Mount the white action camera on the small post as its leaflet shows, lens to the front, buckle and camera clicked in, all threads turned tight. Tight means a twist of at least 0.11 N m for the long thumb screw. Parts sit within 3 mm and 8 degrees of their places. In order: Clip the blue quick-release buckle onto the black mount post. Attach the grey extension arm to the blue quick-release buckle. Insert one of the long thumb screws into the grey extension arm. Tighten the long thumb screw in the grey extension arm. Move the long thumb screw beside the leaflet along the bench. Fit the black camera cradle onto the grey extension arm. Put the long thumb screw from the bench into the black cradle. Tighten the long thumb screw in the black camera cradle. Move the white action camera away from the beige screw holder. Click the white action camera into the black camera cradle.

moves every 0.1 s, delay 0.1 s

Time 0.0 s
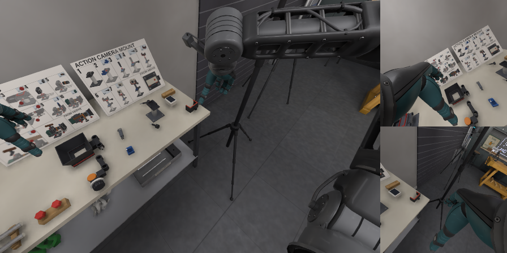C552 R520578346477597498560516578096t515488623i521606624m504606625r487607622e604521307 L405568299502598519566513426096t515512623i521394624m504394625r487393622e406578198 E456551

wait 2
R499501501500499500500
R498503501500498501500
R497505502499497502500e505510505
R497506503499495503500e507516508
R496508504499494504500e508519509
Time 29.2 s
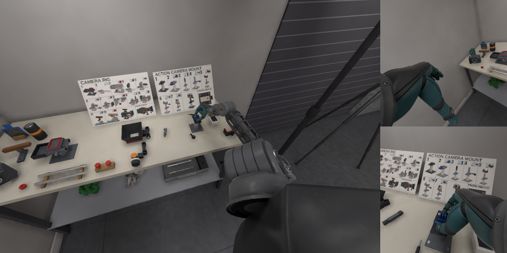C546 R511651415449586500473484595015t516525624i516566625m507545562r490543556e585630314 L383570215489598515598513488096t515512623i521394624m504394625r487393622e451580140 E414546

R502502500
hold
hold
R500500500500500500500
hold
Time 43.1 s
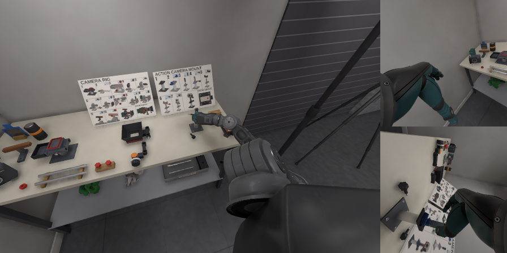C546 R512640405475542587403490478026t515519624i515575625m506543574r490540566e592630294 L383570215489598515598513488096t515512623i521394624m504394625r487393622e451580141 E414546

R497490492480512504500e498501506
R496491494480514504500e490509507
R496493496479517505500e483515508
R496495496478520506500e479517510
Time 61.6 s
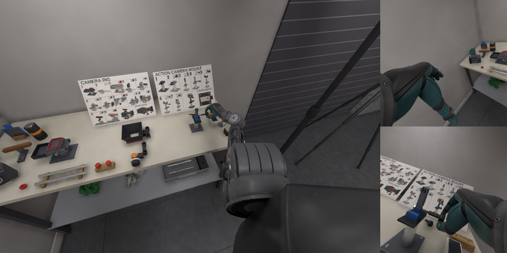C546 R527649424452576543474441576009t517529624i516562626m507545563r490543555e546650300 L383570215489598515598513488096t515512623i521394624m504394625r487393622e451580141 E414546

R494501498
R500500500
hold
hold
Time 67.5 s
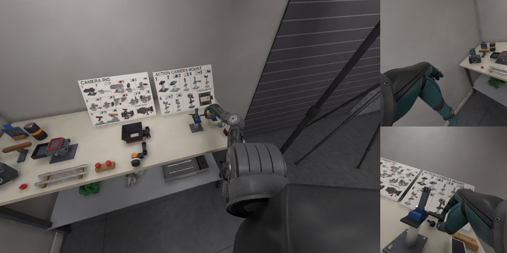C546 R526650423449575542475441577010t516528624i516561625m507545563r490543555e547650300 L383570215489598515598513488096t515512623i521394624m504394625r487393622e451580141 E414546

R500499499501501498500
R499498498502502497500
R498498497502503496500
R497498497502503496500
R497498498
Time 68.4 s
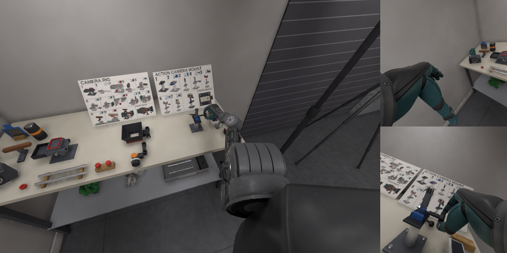C546 R524649422455577546475440576010t516528624i516561626m507545563r490543555e544651297 L383570215489598515598513488096t515512623i521394624m504394625r487393622e451580141 E414546

R496500499
R496500499
R496500499
R500500500
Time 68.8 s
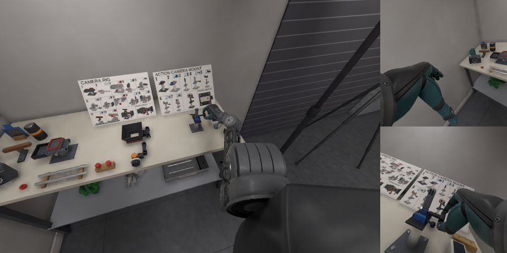C546 R523649422455577546475440576010t516529624i516562626m507545563r490543555e544651296 L383570215489598515598513488096t515512623i521394624m504394625r487393622e451580141 E414546

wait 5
Rt501517495i503482493
Rt500508498i501491497
Rt500499500i500501500
Rt500498500i500502500
Rt500496500i500504500
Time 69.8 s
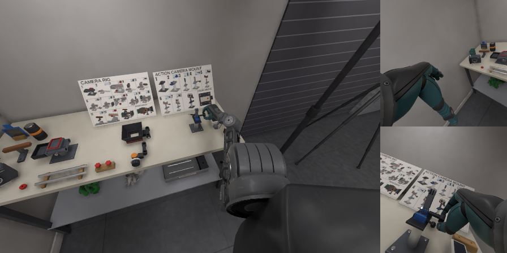C546 R523649422455577546475440576012t516527624i515563626m507545563r490543555e544651296 L383570215489598515598513488096t515512623i521394624m504394625r487393622e451580141 E414546

Rt500495500i500507500m500499503r500499503
Rr500499505
Rt500499500i500503500m500498508r500499505
Rt500501500m500499507r500499506
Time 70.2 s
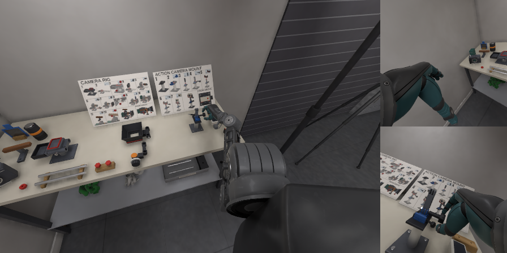C546 R523649422455577546475440576019t516523624i515569626m507545565r490542558e544651296 L383570215489598515598513488096t515512623i521394624m504394625r487393622e451580141 E414546

Rm499500507r500499505
Rm500500502r500499505
Rm500500502
hold
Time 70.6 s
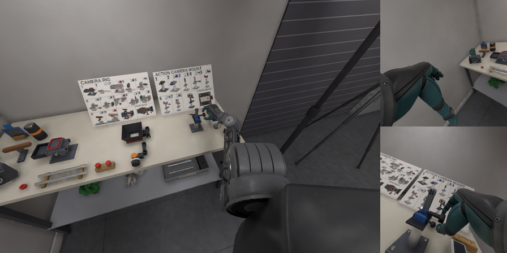C546 R523649422455577546475440576018t516524624i516570626m506543573r490540565e544651296 L383570215489598515598513488096t515512623i521394624m504394625r487393622e451580141 E414546

Rm500500502
R500498498499500500500
R501491493498499502500
R503487488497498504500
R505495484
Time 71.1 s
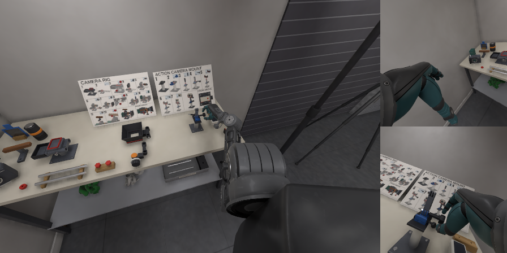C546 R523647420454577544475441576018t516524624i516570626m507543574r490540566e544651296 L383570215489598515598513488096t515512623i521394624m504394625r487393622e451580141 E414546

R505507485e491502487
R501515495e481502496
R496516507e484501507
R496521512e493500508
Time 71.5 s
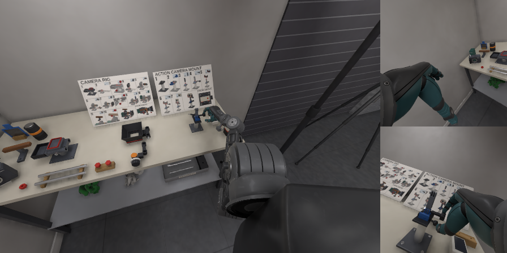C546 R524648416452576544476440576019t516524624i515573626m507543574r490540566e541651293 L383570215489598515598513488096t515512623i521394624m504394625r487393622e451580141 E414546

R496524511i500493499
R496512512i500490499
R494497517i500490498
R494487520i500492499
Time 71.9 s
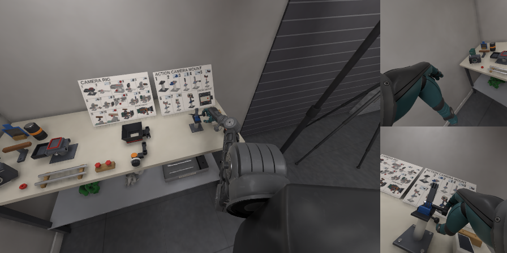C546 R522654422452576543475441577018t516524624i515569625m507543574r490540566e539651297 L383570215489598515598513488096t515512623i521394624m504394625r487393622e451580141 E414546

R495484516i499500500
R499484503i500503501
R502483492t500503500
R503479489
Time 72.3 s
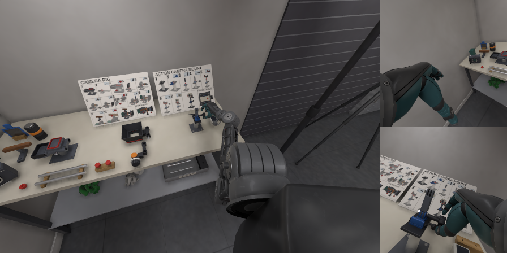C546 R521649425452577543475441577023t514518625i515568625m507543574r490540566e540650303 L383570215489598515598513488096t515512623i521394624m504394625r487393622e451580141 E414546

R503479490t501510499
R504489488t502513499e499501491
R506504484t502514498
R506515480t501505499
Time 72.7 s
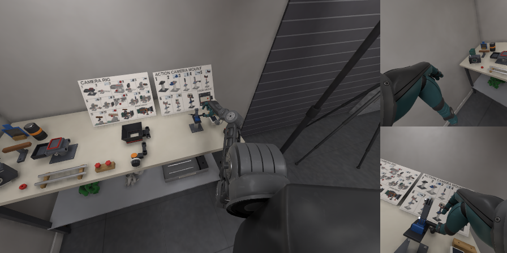C546 R523643420452576543475441577016t515525625i515569626m507543575r490540566e540651299 L383570215489598515598513488096t515512623i521394624m504394625r487393622e451580140 E414546

R506518483t500498500e490502484
R501517497t499496501e482501497
R496516509e485499508
R495522512e493499509
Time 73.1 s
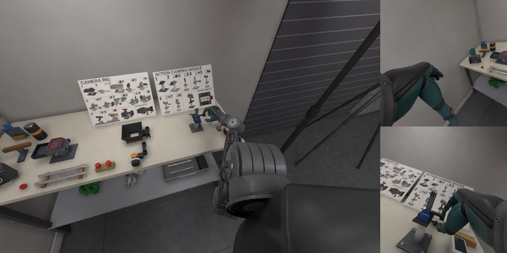C546 R524648416452576544476440576017t515526624i515573626m507543575r490540566e537651294 L383570215488598515598513488096t515512623i521394624m504394625r487393622e451580140 E414546

R497524510t500499500i500494499
R496513512i500491499
R494497517i501490499
R494487520
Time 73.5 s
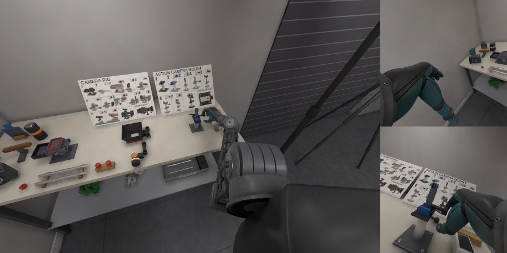C546 R522654422452576543475441577017t515525625i515570625m507543574r490540566e535651298 L383570215489598515598513488096t515512623i521394624m504394625r487393622e451580141 E414546

R495483516i500500499
R499484503i500502500
R502483492
R503479489t501507499i500502501
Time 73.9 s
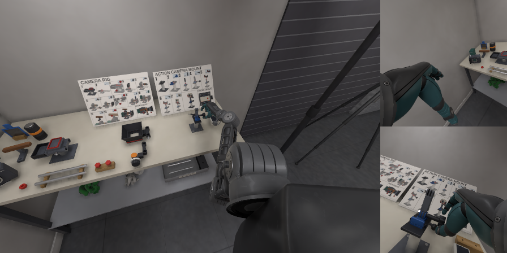C546 R521649425452577543475441577023t514518625i515568625m507543575r490540566e535650303 L383570215489598515598513488096t515512623i521394624m504394625r487393622e451580141 E414546

R503480490t501510498
R504490488t502513498
R506503484t502513498e498502485
R507515481t501505500
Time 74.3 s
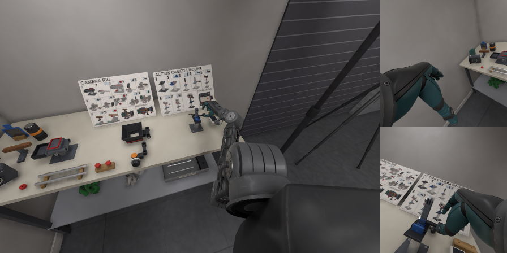C546 R523643420452576543475441577016t515526624i515569626m507543575r490540566e536651300 L383570215489598515598513488096t515512623i521394624m504394625r487393622e451580140 E414546

R505517483t500498501
R501517497
R498516509
R496521512t500498500
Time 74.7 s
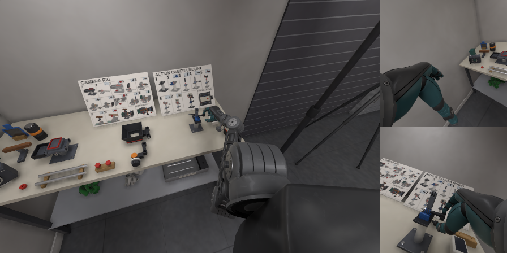C546 R524649416452576544476440576017t515526624i516573626m507543575r490540566e535651294 L383570215489598515598513488096t515512623i521394624m504394625r487393622e451580141 E414546

R497524510i499494499
R496512512i500491499
R495497517i500490498
R494487520i501492499
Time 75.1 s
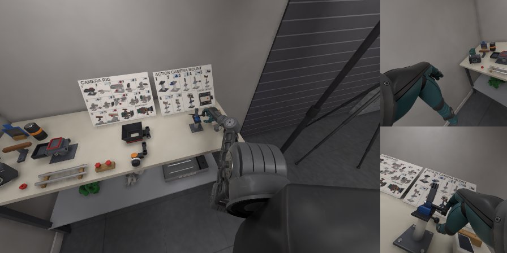C546 R522654422452576543475441577017t515525624i515570626m507543574r490540566e535651298 L383570215489598515598513488096t515512623i521394624m504394625r487393622e451580141 E414546

R495484516i500499500
R499484503i500502501e497499507
R502483492i500503501
R503479490t501506499i500502500
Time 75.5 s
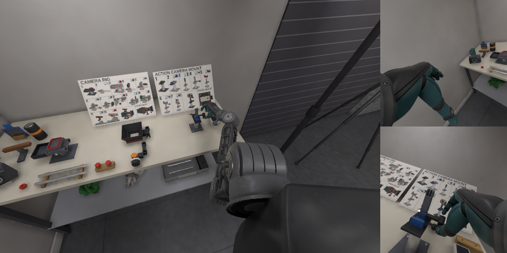C546 R521649425452577543475441577023t514518625i515568625m507543574r490540566e535650303 L383570215489598515598513488096t515512623i521394624m504394625r487393622e451580141 E414546

R503479490t501510499
R504489488t502513499
R505504484t501513498
R506515480t500505499
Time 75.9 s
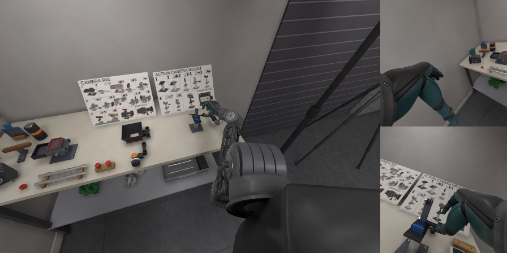C546 R523643420452576543475441577016t515525624i515569625m507543574r490540566e535651300 L383570215489598515598513488096t515512623i521394624m504394625r487393622e451580140 E414546

R506517483t500498500
R502516497
R498516509t500496501
R496522512
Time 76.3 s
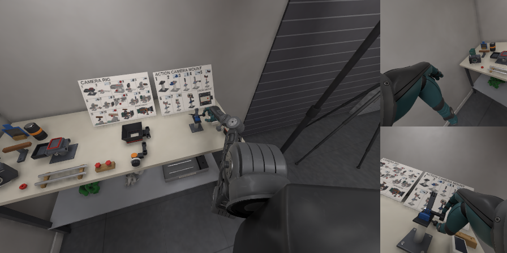C546 R524648416452576544476440576017t515526624i516572625m507543574r490540566e536651294 L383570215489598515598513488096t515512623i521394624m504394625r487393622e451580141 E414546

R497524510i500495500
R496513512i500491499e496498513
R495497517i500490499
R493487520i500492499
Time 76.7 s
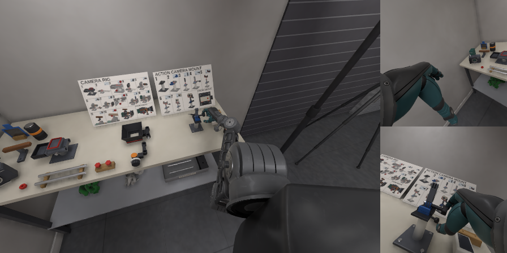C546 R522654422452576543475441577018t515524625i515570625m507543574r490540566e535651297 L383570215489598515598513488096t515512623i521394624m504394625r487393622e451580141 E414546

R495484516i500499500
R499484503i500502501
R502483492i500503500
R503479489t501507499i500502500
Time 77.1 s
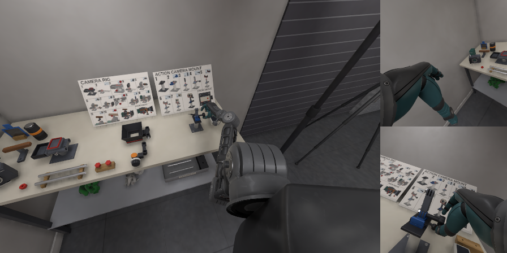C546 R521649425452577543475441577023t514518625i515568626m507543574r490540566e535650303 L383570215489598515598513488096t515512623i521394624m504394625r487393622e451580141 E414546

R503480490t501510499
R505490488t502513498
R505504487t502513498
R502516494t501505499e497501493
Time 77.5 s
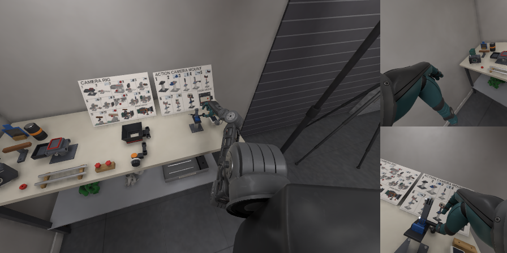C546 R523643420452576543476441577016t515526624i515569625m507543575r490540566e536651300 L383570215489598515598513488096t515512623i521394624m504394625r487393622e451580140 E414546

R499518504t500498500
R497511508t499496501
hold
R500501500
